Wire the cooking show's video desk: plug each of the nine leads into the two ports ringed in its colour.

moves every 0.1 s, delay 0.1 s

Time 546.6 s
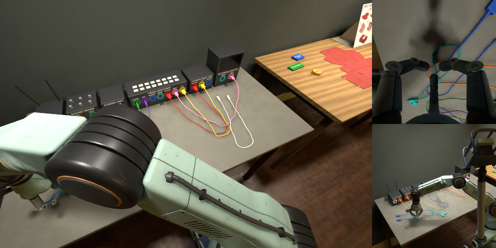C552 R396636285501600500495500600023t500481632i517510633m483510633e478545274

hold
R497507500499502500500
R493516500499503500500
R491526500500504500500
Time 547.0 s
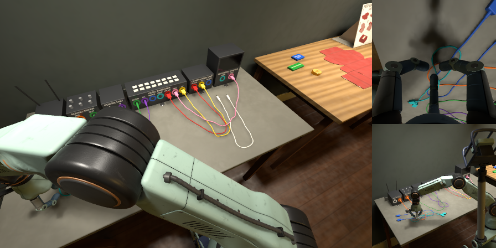C552 R395638285501600499497501600023t500481632i517510633m483510633e477546274

R492530500500504501500
R496523500500503501500
R499514500
R500506500
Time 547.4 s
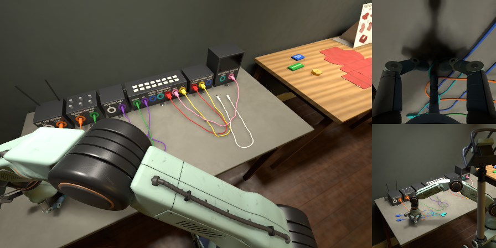C552 R393648285500600499502501600023t500481632i517510633m483510633e473553274

hold
hold
R500501500t500504500i496498500m505497500
hold
Rt500504500i496498500
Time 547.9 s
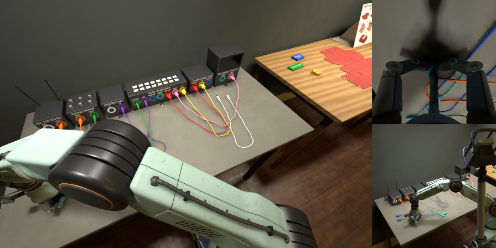C552 R393649285500600500502500600019t500483632i516509633m484509633e473553274

Rt500504500i496497500m505497499
R499502500t500504500i496497500m505497499
Rt500504500i496497500m505497499
Rt500504500i495498500m501499499
